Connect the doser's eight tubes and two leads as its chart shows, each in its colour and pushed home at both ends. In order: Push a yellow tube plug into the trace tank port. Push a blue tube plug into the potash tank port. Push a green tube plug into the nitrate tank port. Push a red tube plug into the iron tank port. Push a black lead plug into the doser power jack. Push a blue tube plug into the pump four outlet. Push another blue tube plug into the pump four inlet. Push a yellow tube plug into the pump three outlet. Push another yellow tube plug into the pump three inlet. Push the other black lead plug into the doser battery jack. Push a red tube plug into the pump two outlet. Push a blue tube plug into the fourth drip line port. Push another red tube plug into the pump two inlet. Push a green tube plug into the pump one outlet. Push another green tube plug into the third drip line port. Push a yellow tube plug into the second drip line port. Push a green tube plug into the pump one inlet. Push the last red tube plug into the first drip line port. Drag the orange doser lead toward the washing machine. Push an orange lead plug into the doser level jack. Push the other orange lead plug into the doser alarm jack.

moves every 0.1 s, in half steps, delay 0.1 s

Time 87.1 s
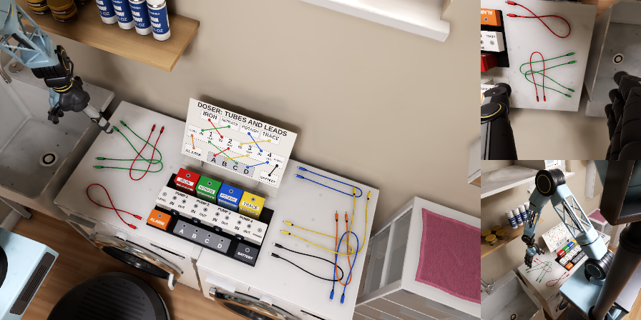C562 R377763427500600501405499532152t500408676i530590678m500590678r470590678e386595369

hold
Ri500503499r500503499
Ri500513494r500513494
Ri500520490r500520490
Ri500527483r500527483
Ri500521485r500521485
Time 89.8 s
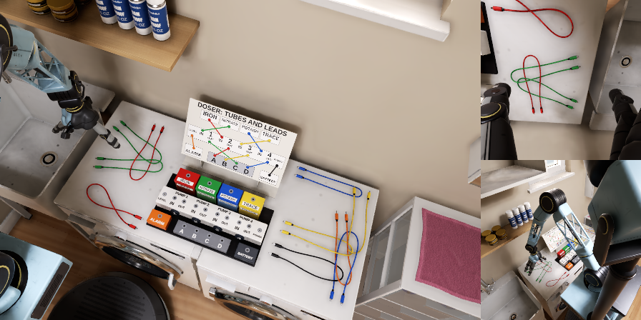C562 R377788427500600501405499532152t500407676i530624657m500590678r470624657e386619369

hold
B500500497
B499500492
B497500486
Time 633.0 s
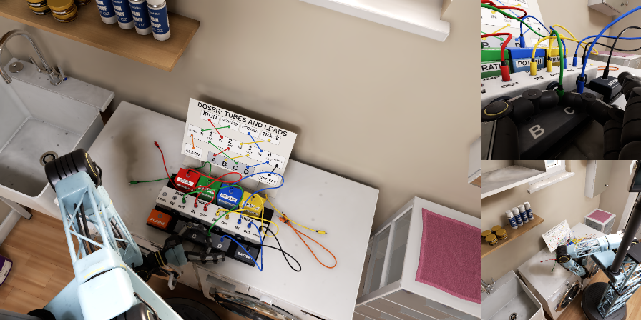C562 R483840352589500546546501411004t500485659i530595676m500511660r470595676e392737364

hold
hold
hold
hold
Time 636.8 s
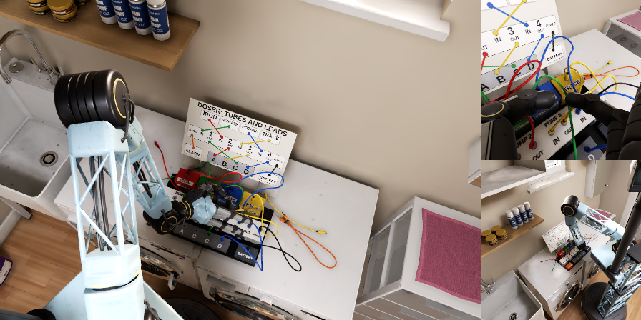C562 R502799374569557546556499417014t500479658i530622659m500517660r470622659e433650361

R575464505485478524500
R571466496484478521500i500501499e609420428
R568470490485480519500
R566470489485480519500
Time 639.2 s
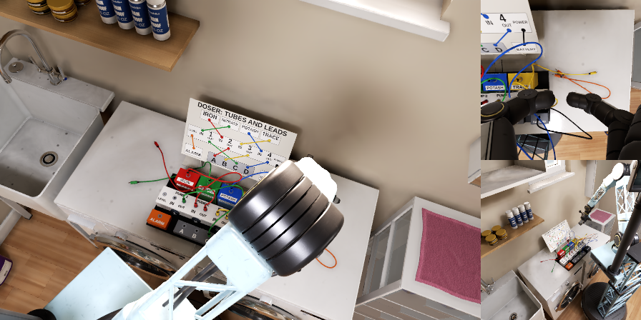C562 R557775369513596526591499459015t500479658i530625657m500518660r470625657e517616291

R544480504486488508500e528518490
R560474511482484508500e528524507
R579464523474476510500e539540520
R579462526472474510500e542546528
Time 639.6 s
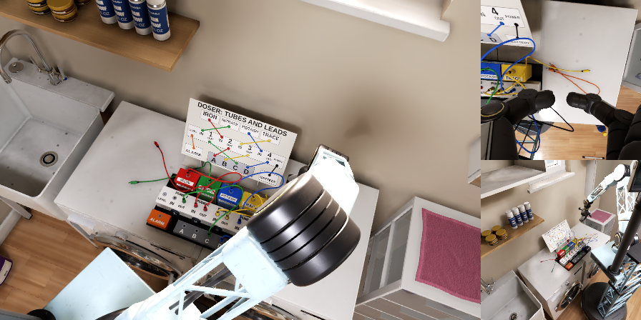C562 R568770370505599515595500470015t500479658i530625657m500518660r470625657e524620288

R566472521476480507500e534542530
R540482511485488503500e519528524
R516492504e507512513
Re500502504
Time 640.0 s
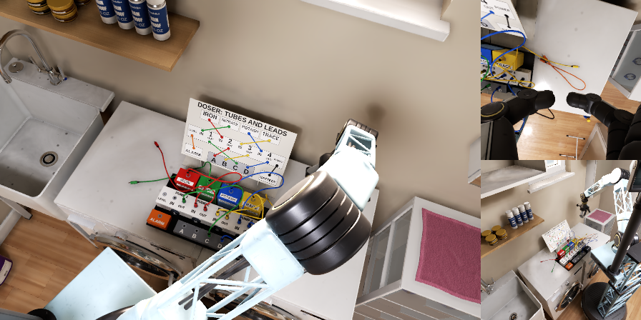C562 R580765374499600501598501482015t500479658i530625657m500518660r470625657e531628293

R500500500
hold
hold
R502522497499486497500
R507546492499472497500
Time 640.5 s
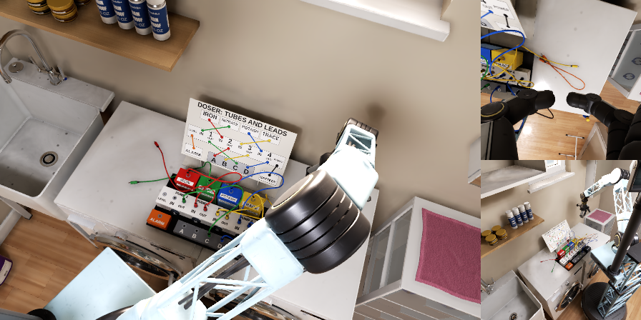C562 R580765374499600501598501482015t500479658i530625657m500518660r470625657e531628294

R510572490500458500500
R512584486500450500500e548548497
R512596482499444497500e550556496
R512600482500442496500e550558496
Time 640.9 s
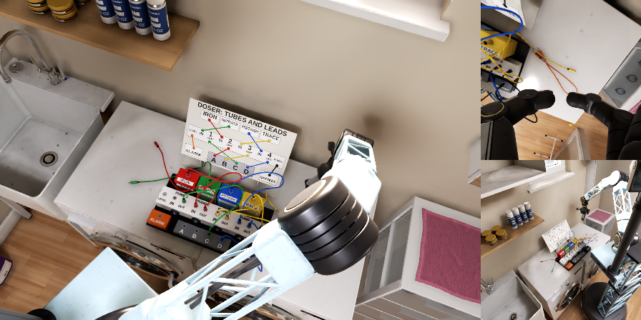C562 R582778372500600500599500510015t500479658i530625657m500518660r470625657e538636294

R512602482502440497500
R515602481502440497500
R513602480502440497500
R512602482502440497500
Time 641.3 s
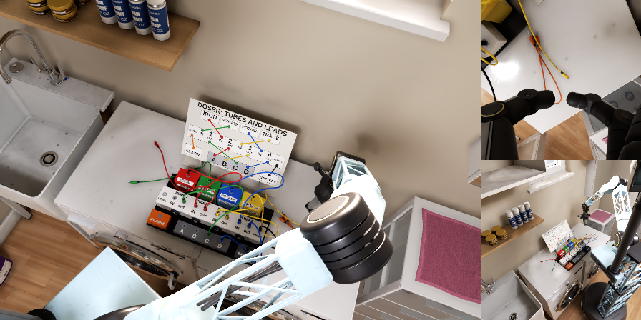C562 R585802368502600501583498556015t500479658i530625657m500518660r470625657e551652294

R512602482501440498500e546578487
R515602481503440499500
R515602481504440497500
R513598484504442497500
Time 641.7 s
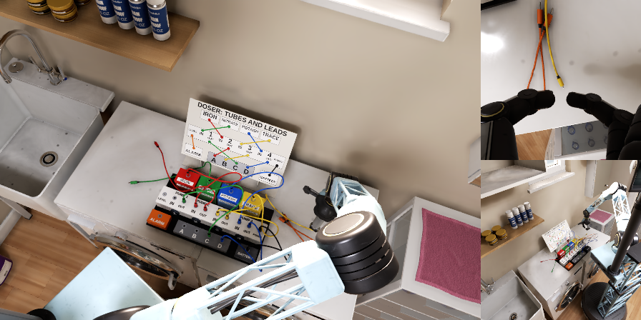C562 R588821365502600503555497584015t500479658i530625657m500518660r470625657e559666292

R506592490504450497500
R505582491503462499500e524570495
R503564495501480498500e516556500
R501548498
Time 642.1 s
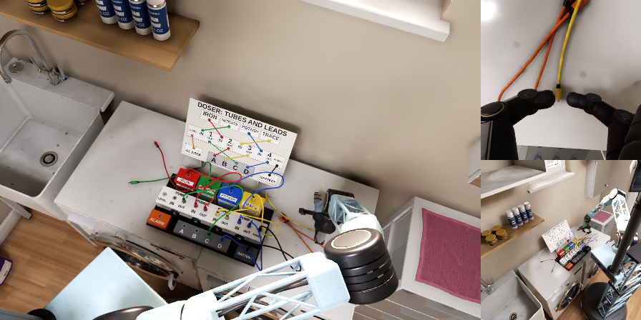C562 R590840362502600505521494598015t500479658i530625657m500518660r470625657e565682290

R499526502501500498500
hold
hold
hold
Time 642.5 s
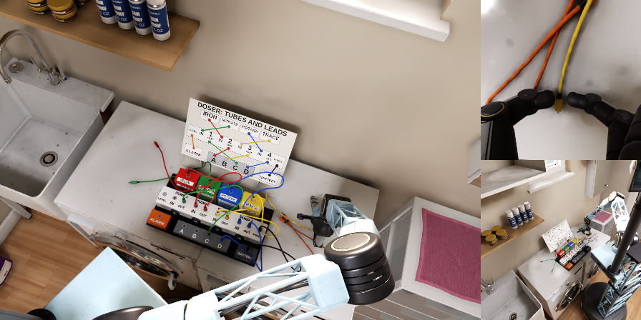C562 R590847362502600506518494598015t500479658i530625657m500518660r470625657e566688291

R500500500
R504502497501502498500
R507504495503502499500
R509506496504504500500
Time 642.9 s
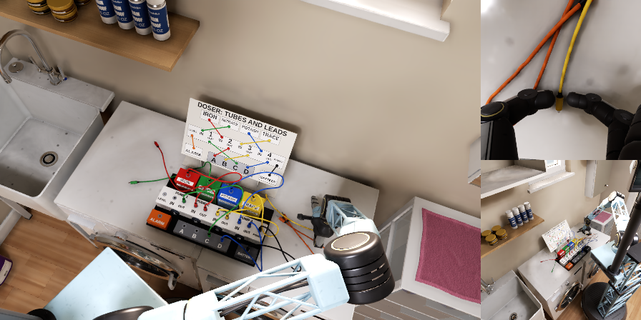C562 R590847362503600506519493598015t500479658i530625657m500518660r470625657e566687291

R509508496504504500500
R506506497
R505506498501500498500
R504508500
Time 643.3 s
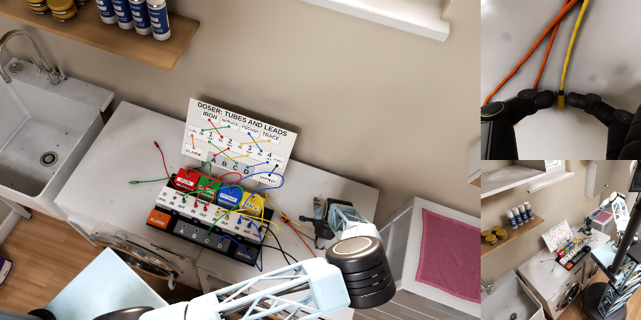C562 R592849361503600509520491597015t500479658i530625657m500518660r470625657e567689289

R506508501
R507508499
R507508499
R500500500
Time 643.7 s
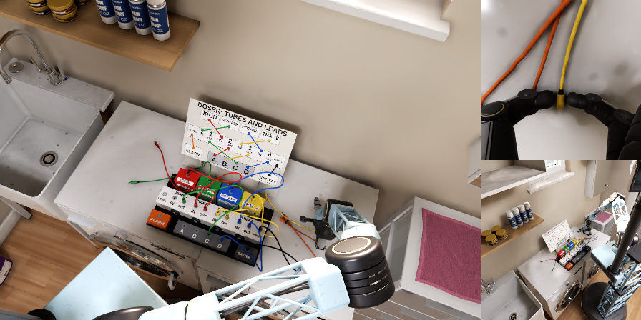C562 R593850361503600508520491597015t500480658i530625657m500518660r470625657e567690289

hold
hold
hold
hold
hold
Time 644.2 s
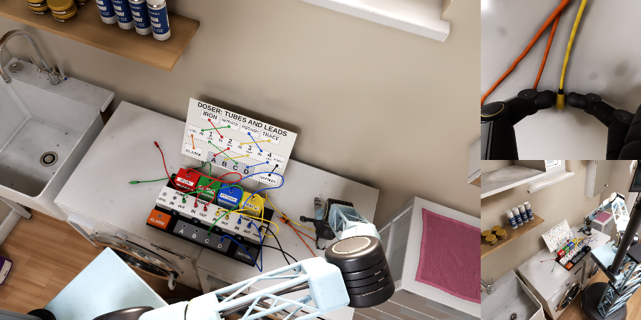C562 R593850361503600508520491598015t500480658i530625657m500518660r470625657e567690290

R498500499
R498498499t500502500m500498500
Rt500505500m500495500
Rm500495500
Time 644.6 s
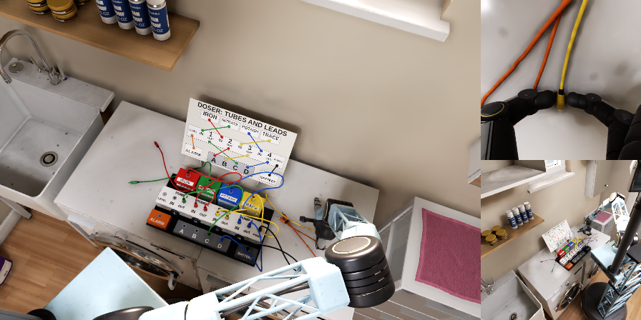C562 R593850361503600508520491598015t500480658i530625657m500518660r470625657e567689289

Rt500504500m500495500
Rt500504500m500495500
Rt500499500m500499500
Rt500502498i500498502m500494497r500498502
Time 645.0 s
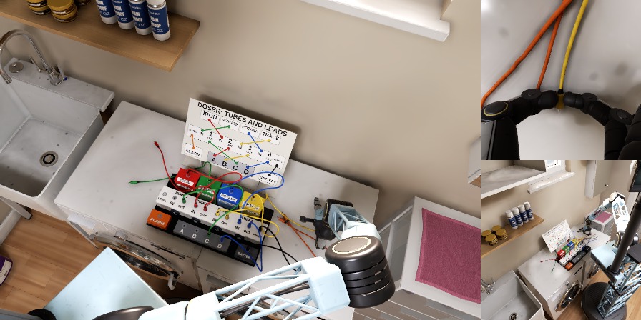C562 R593850361503600509520491597005t500484658i530625657m500513661r470625657e567689289

Rt500503498i500496503r500495504
Rr500494505
R500496500i500497503m500495497r500495504
R500492500t500504498i500495504m500494497r500496504
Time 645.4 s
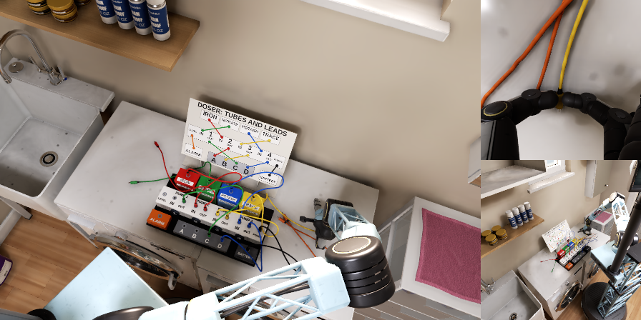C562 R593850361503600509520491597004t500484658i530621660m500511660r470621660e567689289

R500486500i500494505m500493497r500496504
R500482500t500505498i500496503m500492496r500495503
R500478500t500506497i500496503m500491495r500500499
R500480500m500490495r500501499
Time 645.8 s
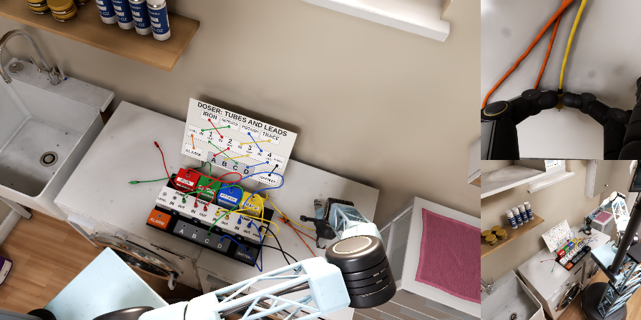C562 R593847361504600509520491597004t500484658i530616664m500511660r470615665e567687289

R497486501t500507496i500496502m500490494r500497502
hold
Rt500508496i500497502m500488493r500494504
hold
